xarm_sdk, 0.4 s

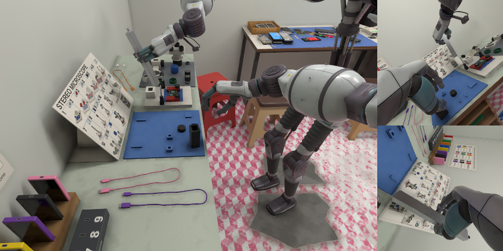R 770 -253 1080, 67 -60 -44, 67 74 0, 24, tips 21 35 153, 35 79 155, 9 79 155. L 558 43 948, 36 -21 -91, -79 45 -42, 30, tips 21 -33 153, 34 -83 155, 9 -84 155. Base. Camera 881 694 1478, -24 -72 -65, -95 32 -1
right.set_servo_cartesian([770.3, -252.8, 1079.6, 179.4, 64.2, 137.2])
right.set_gripper_position(170)
right.move_thumb(21.4, 35.1, 153.0)
right.move_index(34.5, 79.1, 154.9)
right.move_middle(9.3, 79.4, 154.8)
left.set_servo_cartesian([558.2, 42.9, 947.8, -155.1, -0.1, -119.8])
left.set_gripper_position(214)
left.move_thumb(21.2, -32.9, 153.0)
left.move_index(33.8, -83.1, 154.5)
left.move_middle(8.6, -83.6, 154.8)
base.move(0.0, 0.0, 0.0)

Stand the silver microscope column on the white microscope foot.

right.set_servo_cartesian([747.7, -301.4, 1080.6, 179.3, 76.2, 149.1])
right.set_gripper_position(63)
right.move_thumb(24.5, 67.1, 141.8)
right.move_index(31.9, 62.8, 149.6)
right.move_middle(8.1, 64.0, 148.5)
left.set_servo_cartesian([557.8, 42.7, 947.9, -155.1, 0.0, -119.8])
left.move_thumb(21.3, -32.4, 153.5)
left.move_index(33.9, -84.0, 154.5)
left.move_middle(8.8, -84.2, 154.8)
base.move(-0.1, 0.0, 0.0)
